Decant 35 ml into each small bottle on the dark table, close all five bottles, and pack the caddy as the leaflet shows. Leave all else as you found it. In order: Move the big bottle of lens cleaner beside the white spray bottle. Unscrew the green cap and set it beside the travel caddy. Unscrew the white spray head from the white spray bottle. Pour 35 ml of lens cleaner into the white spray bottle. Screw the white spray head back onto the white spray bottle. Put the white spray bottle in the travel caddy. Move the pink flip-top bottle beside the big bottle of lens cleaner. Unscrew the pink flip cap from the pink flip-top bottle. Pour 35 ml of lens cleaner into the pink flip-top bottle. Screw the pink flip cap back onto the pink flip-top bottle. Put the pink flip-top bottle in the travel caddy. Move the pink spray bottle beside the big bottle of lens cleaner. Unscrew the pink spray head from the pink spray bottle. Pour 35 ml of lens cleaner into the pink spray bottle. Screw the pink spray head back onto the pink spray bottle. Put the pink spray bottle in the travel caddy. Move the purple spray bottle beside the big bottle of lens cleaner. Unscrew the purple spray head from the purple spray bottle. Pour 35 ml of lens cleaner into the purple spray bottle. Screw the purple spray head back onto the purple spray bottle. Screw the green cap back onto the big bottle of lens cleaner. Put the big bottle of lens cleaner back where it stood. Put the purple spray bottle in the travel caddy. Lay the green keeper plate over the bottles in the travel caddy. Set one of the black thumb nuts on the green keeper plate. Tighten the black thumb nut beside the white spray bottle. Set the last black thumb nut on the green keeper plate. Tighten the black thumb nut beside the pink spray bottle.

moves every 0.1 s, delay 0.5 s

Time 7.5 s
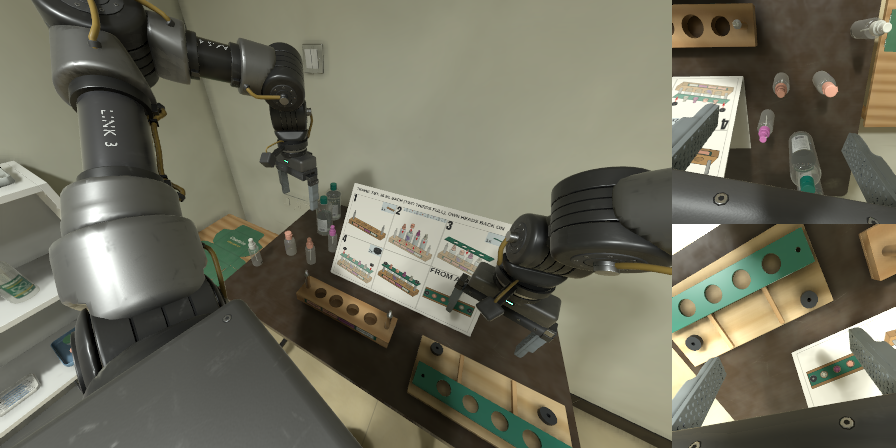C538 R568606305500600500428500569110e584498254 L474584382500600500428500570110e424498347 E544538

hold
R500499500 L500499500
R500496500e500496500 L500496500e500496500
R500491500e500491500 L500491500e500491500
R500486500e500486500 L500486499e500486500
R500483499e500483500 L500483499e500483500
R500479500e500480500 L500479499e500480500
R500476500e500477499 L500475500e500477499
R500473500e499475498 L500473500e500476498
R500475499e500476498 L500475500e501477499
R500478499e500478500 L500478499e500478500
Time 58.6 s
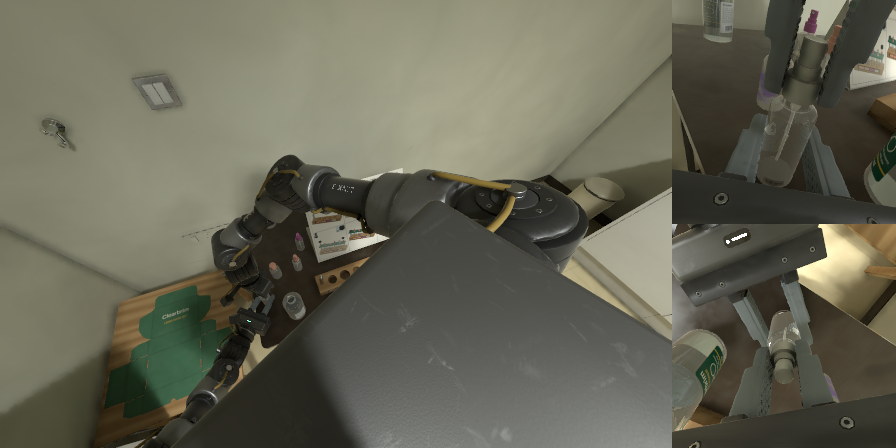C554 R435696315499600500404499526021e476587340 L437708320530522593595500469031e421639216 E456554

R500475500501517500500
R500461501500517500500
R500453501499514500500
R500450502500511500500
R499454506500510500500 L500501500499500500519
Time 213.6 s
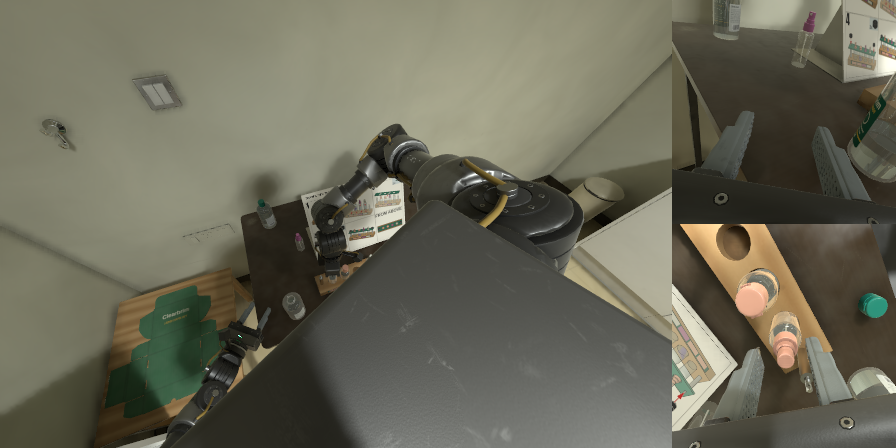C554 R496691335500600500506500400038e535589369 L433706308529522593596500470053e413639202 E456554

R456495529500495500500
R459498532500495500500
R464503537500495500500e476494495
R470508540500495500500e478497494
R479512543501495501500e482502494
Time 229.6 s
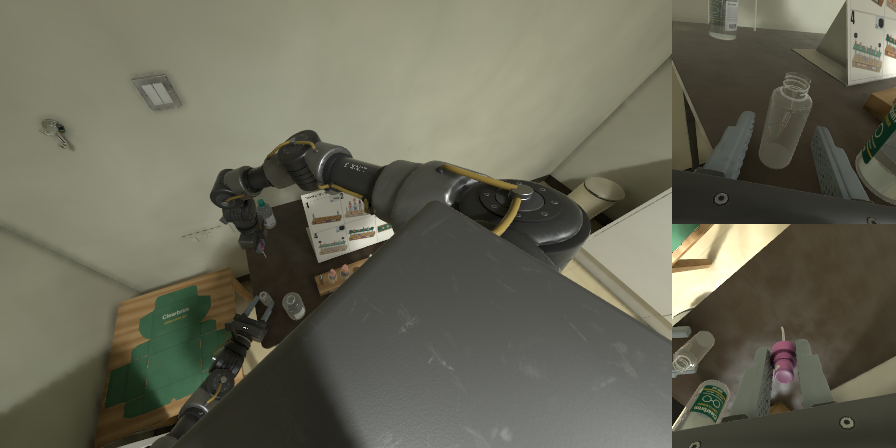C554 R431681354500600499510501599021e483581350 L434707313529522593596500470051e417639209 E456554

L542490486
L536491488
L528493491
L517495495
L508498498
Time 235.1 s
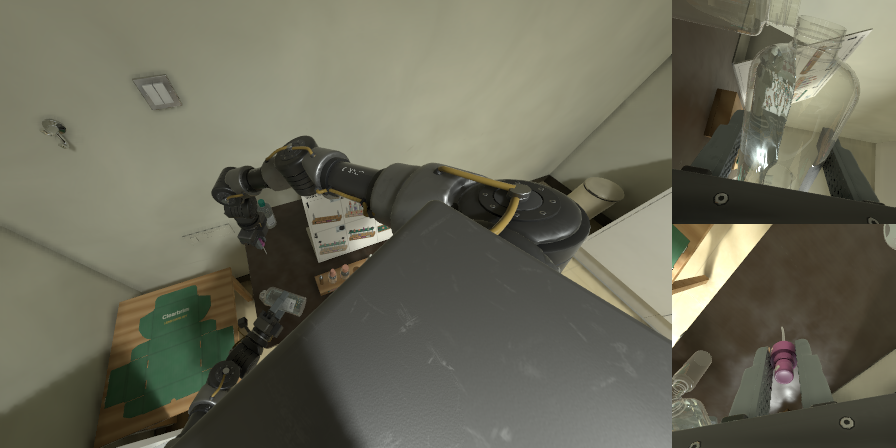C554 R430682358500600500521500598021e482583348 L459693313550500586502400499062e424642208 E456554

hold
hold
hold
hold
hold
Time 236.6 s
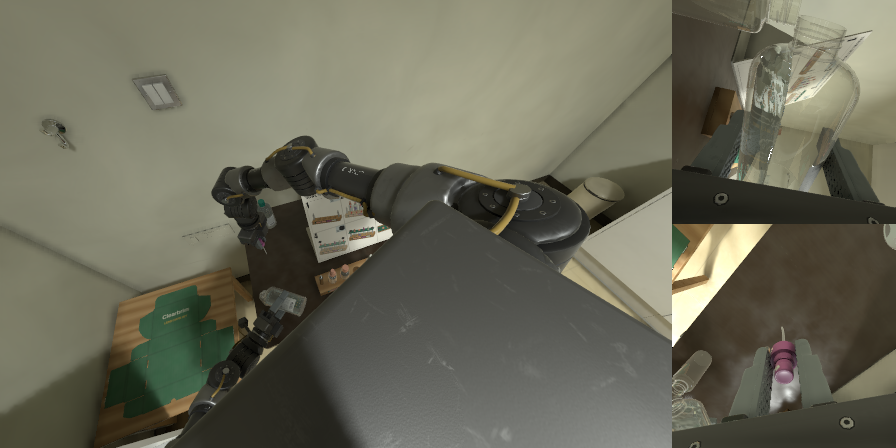C554 R430682358500600500521500598021e482583348 L459692313550500586499400501062e425642207 E456554

hold
hold
hold
L501500500499500500500
L501499500
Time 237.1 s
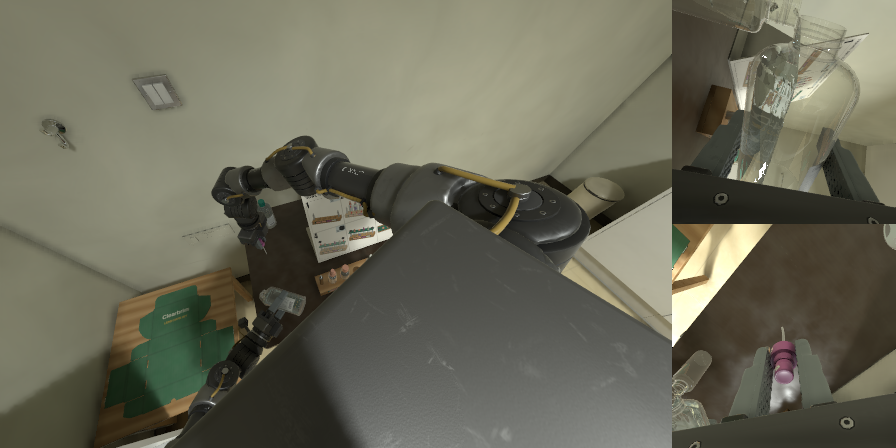C554 R430682358500600500521500598021e482583348 L459691313550499586497400501062e425642207 E456554

L501499499500500499500
L500499499
L500499500500500499500
hold
hold
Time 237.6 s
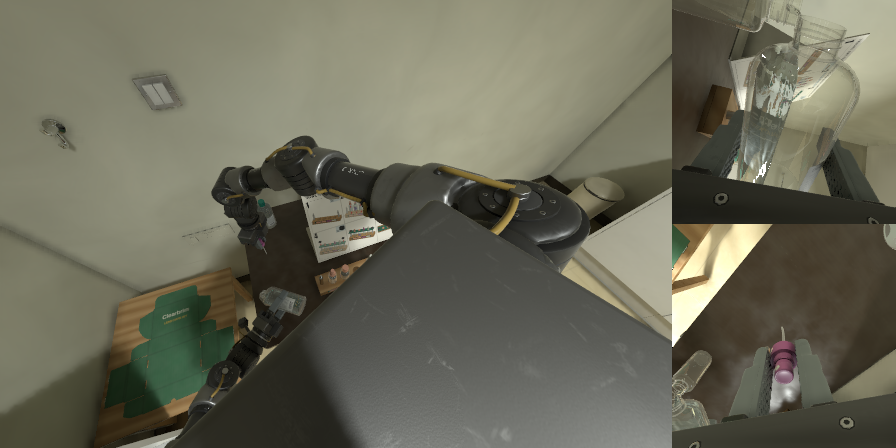C554 R430682358500600500521500598021e482583348 L459691313550500586497400502062e425642207 E456554

hold
hold
hold
hold
hold
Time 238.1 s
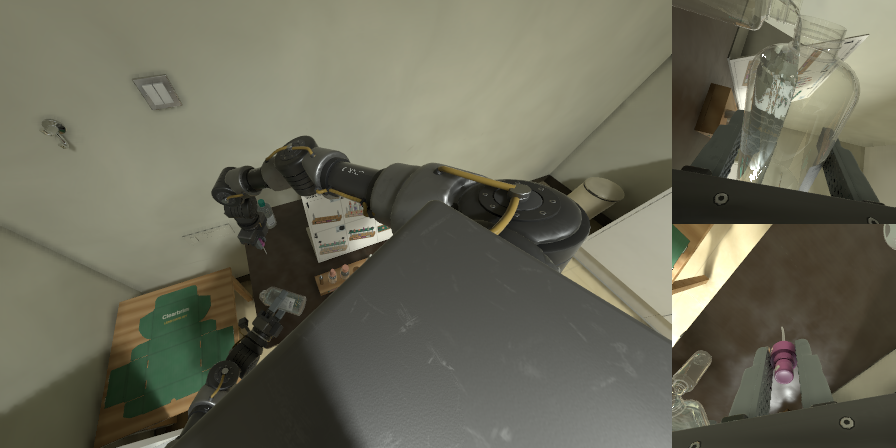C554 R430682358500600500521500598021e482583348 L459691313550499587495400502062e425642207 E456554

hold
hold
hold
hold
hold
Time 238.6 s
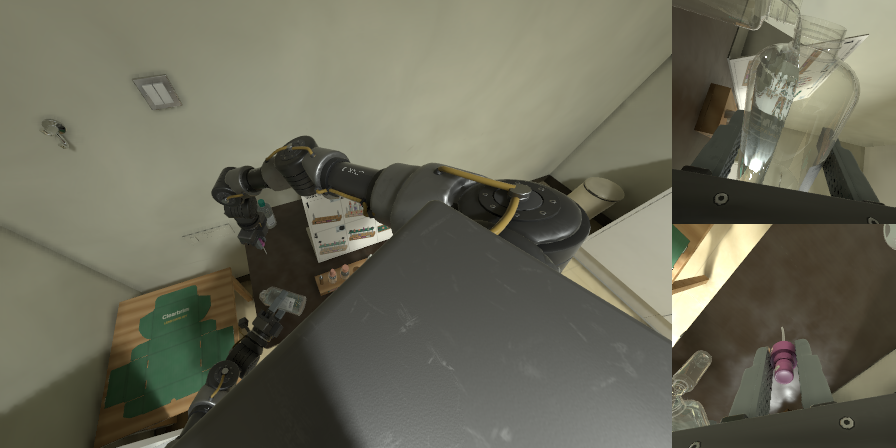C554 R430682358500600500521500598021e482583348 L459691313550499587495400502062e425642207 E456554

hold
hold
hold
L500499499
L500499499500500499500
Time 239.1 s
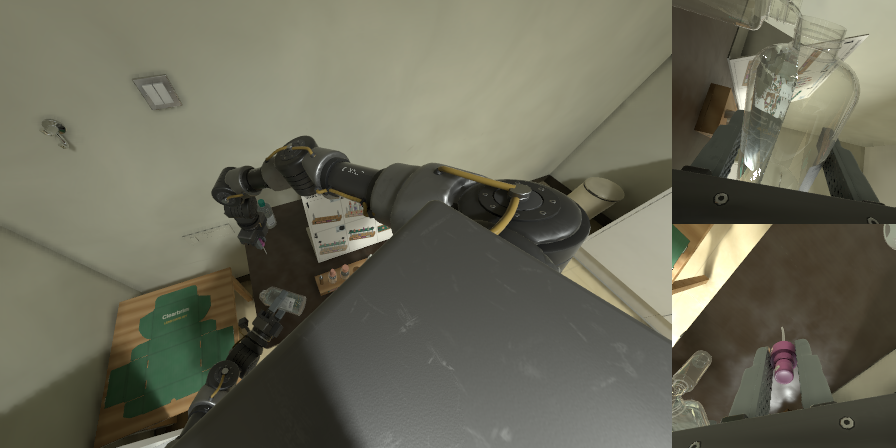C554 R430682358500600500521500598021e482583348 L459691313550499587495400502062e425642207 E456554

L500499500
hold
hold
hold
hold
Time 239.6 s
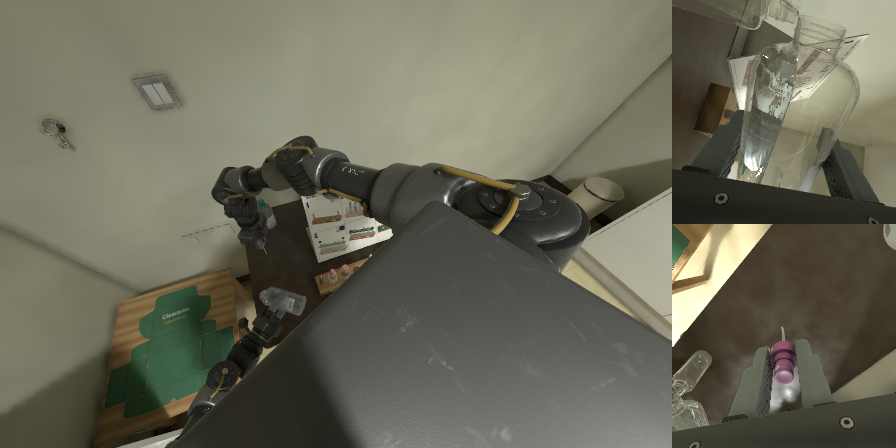C554 R430682358500600500521500598021e482583348 L459691313550499587495400502062e425642207 E456554

hold
hold
hold
L500499500499500499500
hold
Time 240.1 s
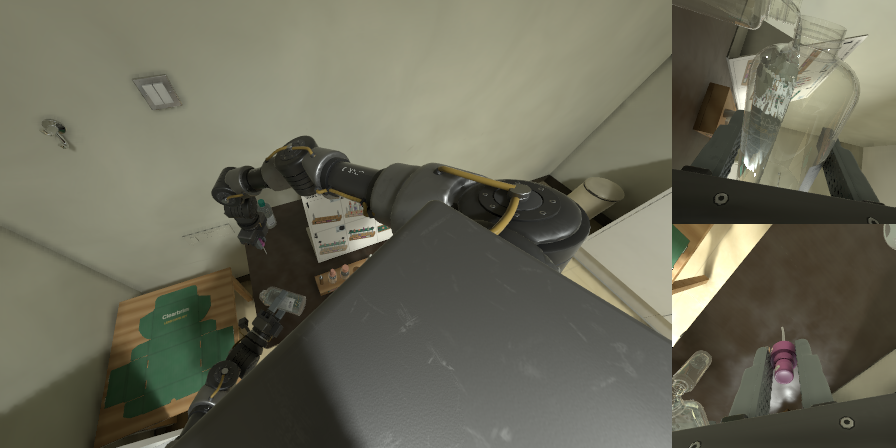C554 R430682358500600500521500598021e482583348 L459691313550499587494400502062e425642207 E456554

L500499499
hold
hold
hold
hold
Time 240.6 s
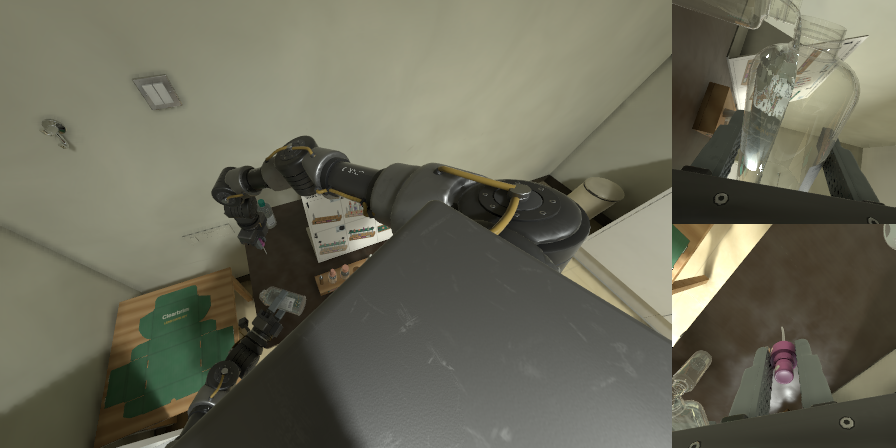C554 R430682358500600500521500598021e482583348 L459691313550499586493400503062e425642207 E456554

hold
hold
hold
L500499500500500499500
hold
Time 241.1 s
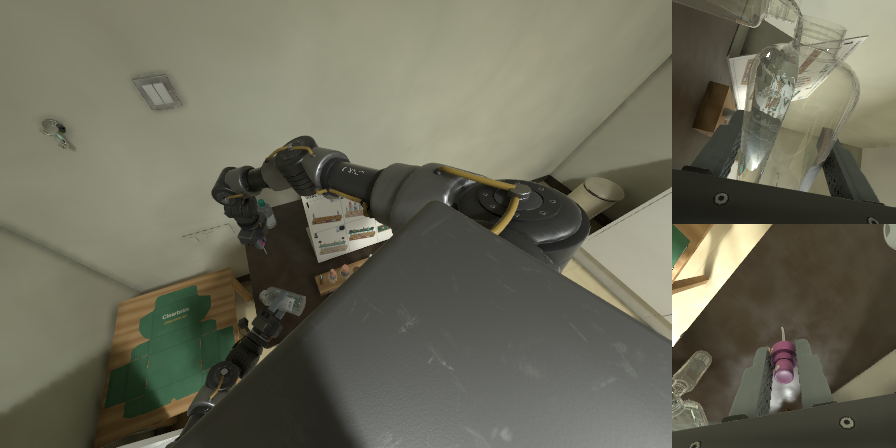C554 R430682358500600500521500598021e482583348 L459691313550499587493400503062e425642207 E456554

hold
hold
hold
hold
hold
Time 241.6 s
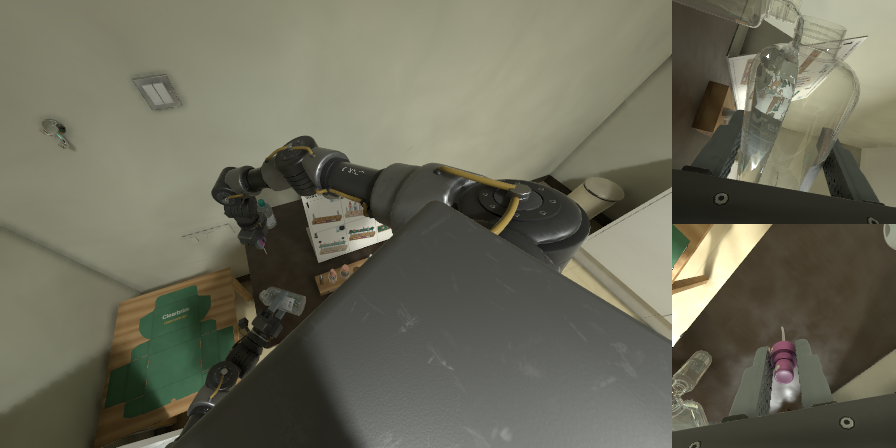C554 R430682358500600500521500598021e482583348 L459691313550499587493400503062e425642207 E456554

hold
hold
L500499500
L500499500500500499500
hold
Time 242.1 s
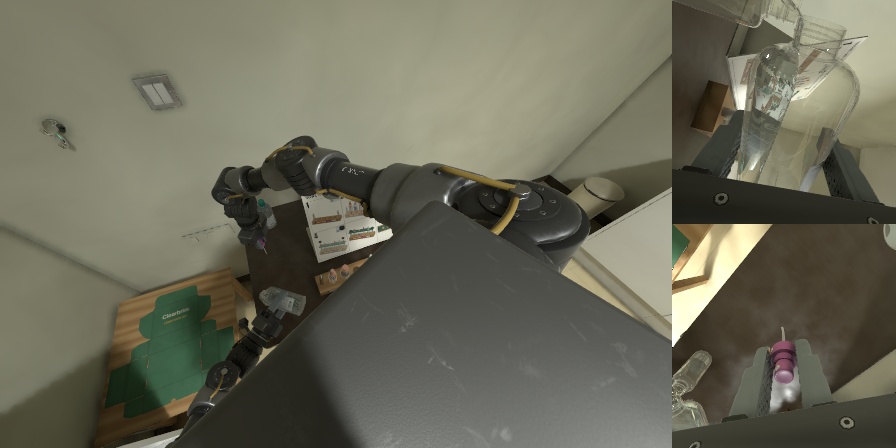C554 R430682358500600500521500598021e482583348 L459690313550499587493400503062e425642207 E456554

hold
hold
hold
hold
hold
